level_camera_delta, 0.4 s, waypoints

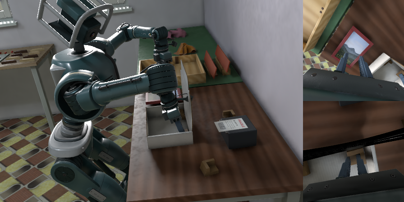R 44 712 1080, 27 96 -12, 4 -13 -99, 19. L -2 593 1450, 1 100 0, 45 0 -89, 32. Base. Camera 747, -5 46 89, 99 12 0

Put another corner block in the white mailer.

R492465499501502500500 L500500500 B500500500
